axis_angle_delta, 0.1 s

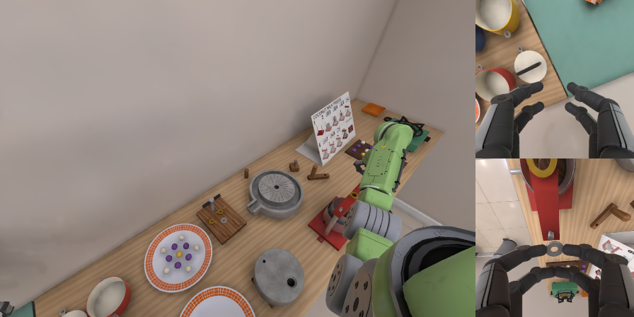R 485 -690 235, 15 -32 -94, 93 37 2, 20, tips 18 -18 131, 18 18 131, -18 6 131, -18 -6 131. L 373 548 189, -1 0 -100, 6 100 0, 36, tips 19 26 147, 18 -26 146, -18 -25 146, -18 25 146. Base. Camera 112 -24 849, 69 -21 -69, -29 -96 0

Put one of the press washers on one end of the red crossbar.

right position: -0.2 0.0 -0.5; rotation: 0.96 -0.27 0.00 2.5; gripper: 0.5; thumb: 0.0 0.2 -0.1; index: 0.0 -0.6 -0.3; middle: 0.0 -0.3 -0.2; ring: 0.0 0.3 -0.2
left position: 0.0 0.0 0.0; thumb: 0.0 0.0 0.0; index: 0.0 -0.1 0.0; middle: 0.0 0.0 0.0; ring: 0.0 0.0 0.0
base: 0.0 0.0 0.0
